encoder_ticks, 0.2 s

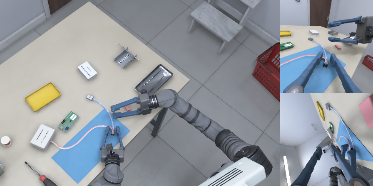R joints 18 26 -18 103 -104 58 -142, 580 -61 106, 42 89 -14, -34 1 -94, 32. L joints 61 39 -102 117 -14 -52 -71, 540 -19 29, 75 -61 -27, -63 -78 0, 28. Camera 126 357 1466, 30 -37 -88, -64 -76 10
2258,2348,1841,3214,863,2710,436,32,2741,2487,883,3375,1886,1457,1245,28

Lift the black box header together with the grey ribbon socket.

2258,2348,1841,3214,863,2709,435,32,2765,2510,867,3366,1835,1556,1241,19
